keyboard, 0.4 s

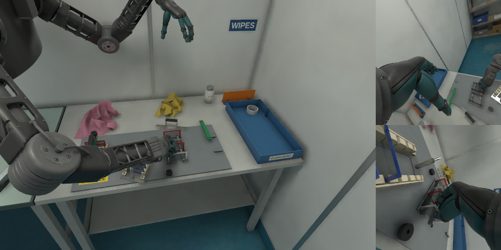R -28 711 672, 54 82 19, -25 -6 97, 8, tips 15 35 124, 24 58 126, 7 58 125, -10 40 66. L -37 297 917, 4 99 -14, -87 10 49, 96, tips 15 12 123, 21 -106 124, 4 -106 125, -13 -107 122. Base. Camera 1568, 3 63 77, 100 -5 0

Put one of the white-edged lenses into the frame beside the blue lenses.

R> r3 x8 thumb 0 2 -1 index -1 -1 -1 middle 0 -1 -1
